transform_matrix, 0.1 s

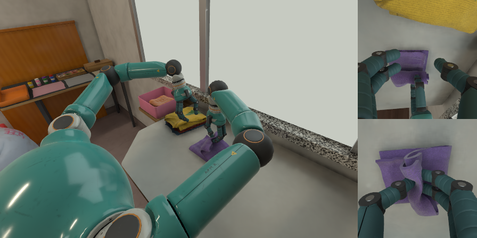R 591 -2 66, -1 2 -100, -3 -100 -1, 4, tips 0 -12 144, 12 9 145, -12 10 145. L 583 144 125, 9 -31 -95, 99 -2 10, 49, tips 0 34 145, 12 -33 146, -12 -32 146. Base. Camera 105 -401 598, 50 66 -56, 77 -64 -8
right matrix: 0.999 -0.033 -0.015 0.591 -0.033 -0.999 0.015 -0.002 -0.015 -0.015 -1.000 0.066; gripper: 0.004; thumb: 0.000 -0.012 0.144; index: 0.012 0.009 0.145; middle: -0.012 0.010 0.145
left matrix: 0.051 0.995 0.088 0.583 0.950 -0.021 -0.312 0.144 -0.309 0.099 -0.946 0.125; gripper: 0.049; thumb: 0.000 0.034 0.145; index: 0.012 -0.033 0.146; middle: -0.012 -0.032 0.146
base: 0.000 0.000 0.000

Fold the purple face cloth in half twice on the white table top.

right matrix: 0.999 -0.033 -0.014 0.590 -0.033 -0.999 0.016 0.005 -0.015 -0.015 -1.000 0.063; gripper: 0.000; thumb: 0.000 -0.005 0.141; index: 0.012 0.003 0.143; middle: -0.012 0.006 0.144
